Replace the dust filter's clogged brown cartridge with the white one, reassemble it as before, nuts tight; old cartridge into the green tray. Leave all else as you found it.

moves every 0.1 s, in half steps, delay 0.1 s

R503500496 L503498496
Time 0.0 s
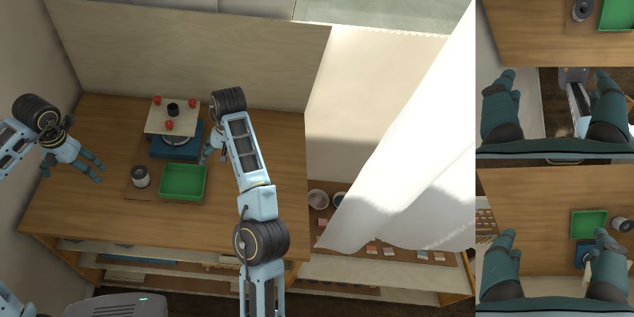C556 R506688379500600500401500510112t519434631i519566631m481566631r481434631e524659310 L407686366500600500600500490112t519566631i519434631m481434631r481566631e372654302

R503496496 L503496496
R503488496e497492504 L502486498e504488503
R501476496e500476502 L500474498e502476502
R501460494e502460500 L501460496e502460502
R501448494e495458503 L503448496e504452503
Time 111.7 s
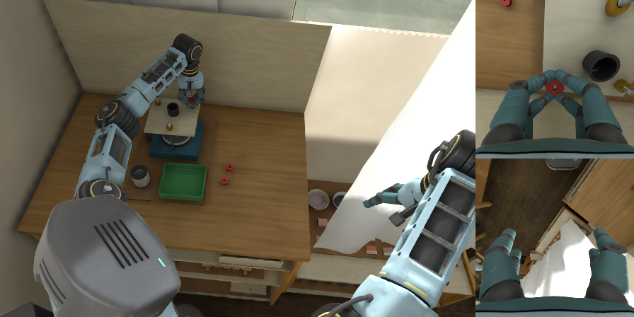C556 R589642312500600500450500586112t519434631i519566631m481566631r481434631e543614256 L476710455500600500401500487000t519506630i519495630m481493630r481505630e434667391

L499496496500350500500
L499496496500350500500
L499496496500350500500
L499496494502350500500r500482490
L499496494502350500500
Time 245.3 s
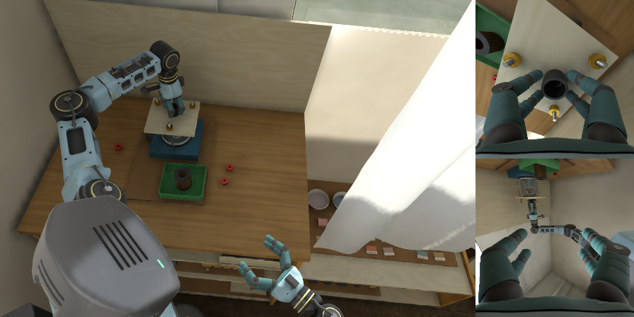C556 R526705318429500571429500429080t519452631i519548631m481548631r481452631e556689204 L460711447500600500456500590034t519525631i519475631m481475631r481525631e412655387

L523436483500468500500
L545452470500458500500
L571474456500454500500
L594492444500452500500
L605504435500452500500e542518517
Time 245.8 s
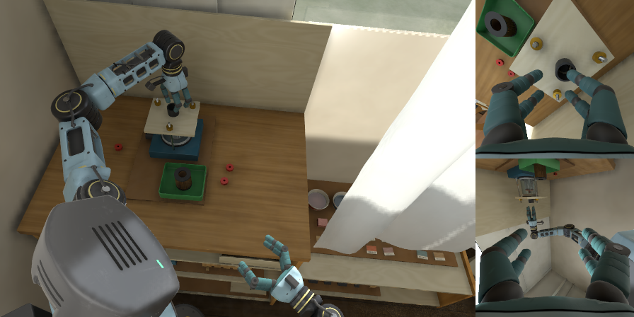C556 R526705318429500571429500429080t519452631i519548631m481548631r481452631e556690204 L465700444500600500440500580034t519525631i519475631m481475631r481525631e414655388

L612512432500452500500e550520516
L610522432500452500500
L607534433500450500500
L600552439500450498500
L592570443500450498500
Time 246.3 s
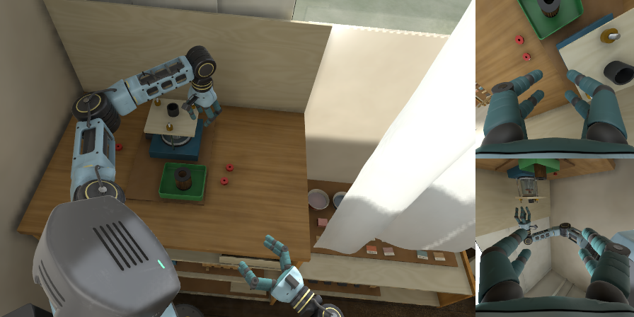C556 R526705318429500571429500429080t519452631i519548631m481548631r481452631e556690204 L489703430499600500414499551034t519525631i519475631m481475631r481525631e424660391

L583586448500452498500
L572598452498452498500
L563608459500452498500
L547616469500450498500
L532620479500450498500
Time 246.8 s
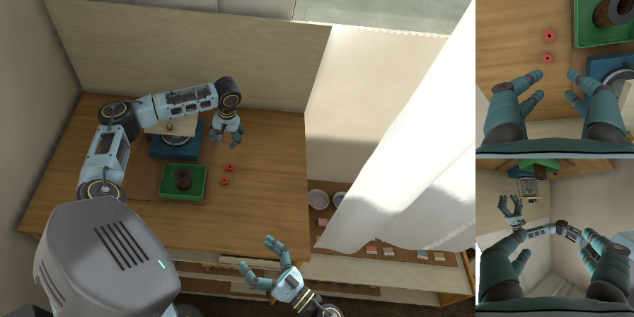C556 R527705318429500571429500429080t519452631i519548631m481548631r481452631e556690204 L507722419500600500402500517034t519525631i519475631m481475631r481525631e436668391

L514616488500452498500
L503602494500452498500e517528493
L498580498500452498500e513520494
L496552499502460500500e509518493
L498526498502474500500e507512495
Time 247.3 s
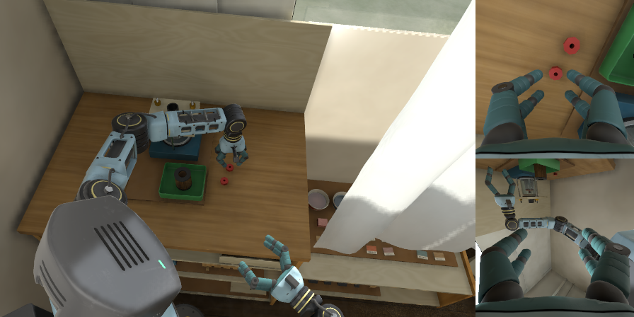C556 R526705318429500571429500429080t519452631i519548631m481548631r481452631e556690204 L511745417500600500402500482034t519525631i519475631m481475631r481525631e441676389

hold
hold
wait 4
L498498500
hold
L498498500
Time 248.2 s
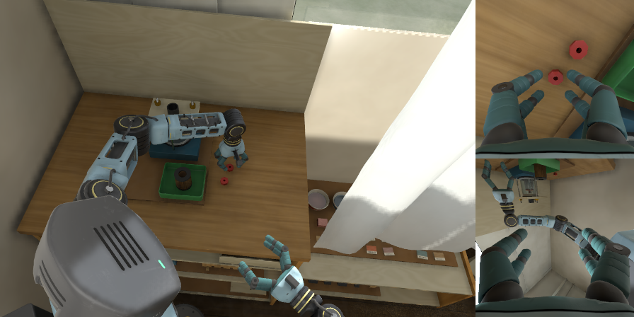C556 R527705318429500571429500429080t519452631i519548631m481548631r481452631e556690204 L511748417500600500404500471034t519525631i519475631m481475631r481525631e441677389

hold
hold
L496516497t500495500i500504500m500504500r500495500
L496534497
L496544497t500494500m500504500r500495500
L496540497t500494500i500504500m500504500r500495500
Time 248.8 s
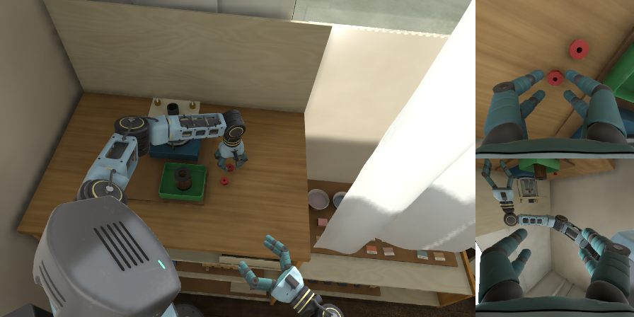C556 R526705318429500571429500429080t519452631i519548631m481548631r481452631e556690204 L511751417500600500404500471028t519522631i519477631m481477631r481522631e442678389

L498526498t500494500i500504500m500504500r500495500
L498512498t500494500m500504500r500495500
Lt500494500i500504500m500504500r500495500
L498500498t500494500i500504501m500504500r500495500
Lt500494499m500504500r500495500
